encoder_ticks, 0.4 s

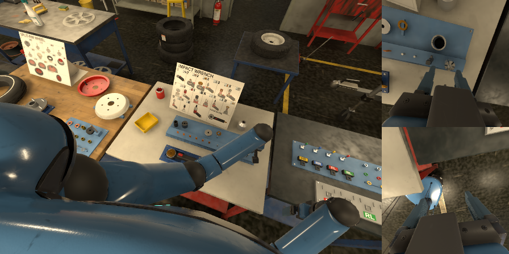R joints 36 -12 124 0 -112 -36, 292 -366 961, 0 0 -100, 0 -100 0, 94. L joints -40 31 68 -7 -91 40, 532 -118 963, 19 1 -98, 2 -100 0, 49. Torso joints 794. Base. Camera 91 34 1708, 52 18 -83, 34 -94 1
2459,1907,3462,2049,771,1638,94,1598,2398,2826,1964,1009,2506,49,794,0,0,2048

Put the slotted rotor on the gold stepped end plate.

2459,1907,3462,2050,771,1638,94,1590,2424,2771,1965,1044,2493,49,794,0,0,2048
